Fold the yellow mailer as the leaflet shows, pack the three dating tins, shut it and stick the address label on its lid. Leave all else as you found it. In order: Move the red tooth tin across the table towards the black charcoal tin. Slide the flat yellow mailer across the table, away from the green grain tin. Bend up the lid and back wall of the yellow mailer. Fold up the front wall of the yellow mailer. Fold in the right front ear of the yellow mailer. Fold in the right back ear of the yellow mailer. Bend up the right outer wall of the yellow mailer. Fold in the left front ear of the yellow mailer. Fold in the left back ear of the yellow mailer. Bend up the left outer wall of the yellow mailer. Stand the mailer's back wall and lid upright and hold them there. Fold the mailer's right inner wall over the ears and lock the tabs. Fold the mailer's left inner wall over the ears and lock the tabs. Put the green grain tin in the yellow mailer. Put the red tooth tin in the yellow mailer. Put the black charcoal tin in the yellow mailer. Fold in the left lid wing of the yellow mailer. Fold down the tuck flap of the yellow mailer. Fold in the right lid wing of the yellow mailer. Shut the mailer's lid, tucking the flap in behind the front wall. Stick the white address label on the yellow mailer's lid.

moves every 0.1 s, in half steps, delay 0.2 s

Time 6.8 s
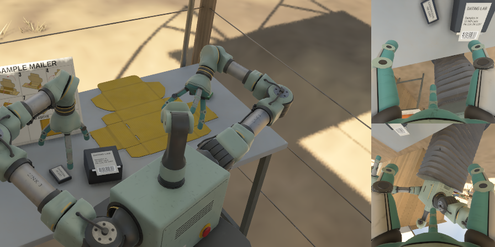C538 R531756584466557425589494455142t500418647i571541647m429541647e606734585 L438768541500600500566500576142t500582647i571459647m429459647e405715478

hold
hold
hold
R507534508526500495500t500503500i497498500m503498500 L486508462506472498500t500497500i497502500m503502500
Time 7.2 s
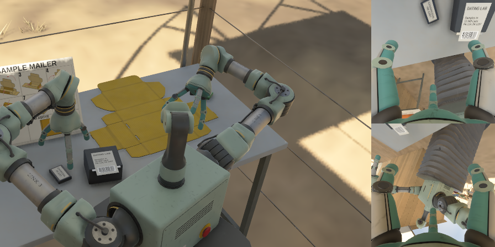C538 R532756583466557425589493455142t500418647i571541647m429541647e607732584 L438768541500600500566500576142t500582647i571459647m429459647e405715478

R511570524552500492500t500509500i492496500m508496500 L471516426511442496500t500491500i492505500m508505500
R514600533574500488500t500505502i495497502m505497502 L455526393514418493500t500495501i495503502m505503502
R516612537584500486500t500512503i485491504m515491504 L450530380518406491500t500488503i485509504m515509504
R516620539586500486500t500504499i496498499m504498499 L449532378517404488500t500496499i496502499m504502499
